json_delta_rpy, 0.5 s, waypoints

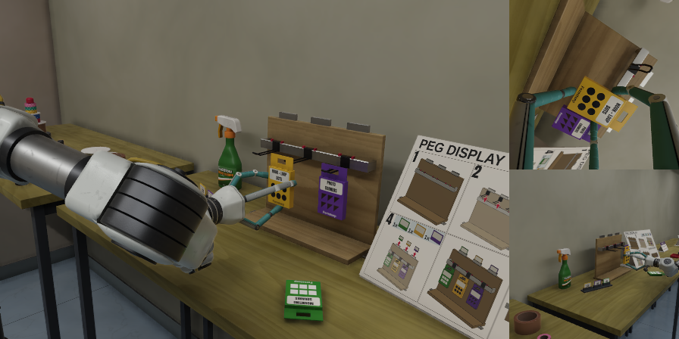R 636 -277 148, 100 7 1, -1 1 100, 78, tips 0 -45 199, 39 23 199, -39 22 200. Base. Camera -67 -1004 485, 63 73 -27, 76 -65 1

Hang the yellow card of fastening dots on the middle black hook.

{"arm": {"position": {"x": 53.6, "y": 4.0, "z": -10.2}, "rotation": {"roll": -0.1, "pitch": 0.0, "yaw": -0.4}, "grip": 0.36, "thumb": {"thumb_x": 0.0, "thumb_y": 4.4, "thumb_z": -0.7}, "index": {"index_x": -7.4, "index_y": -3.6, "index_z": -0.9}, "middle": {"middle_x": 8.0, "middle_y": -2.9, "middle_z": -0.6}}, "base": {"forward": -0.1, "left": -0.1, "turn_left": 0.0}}
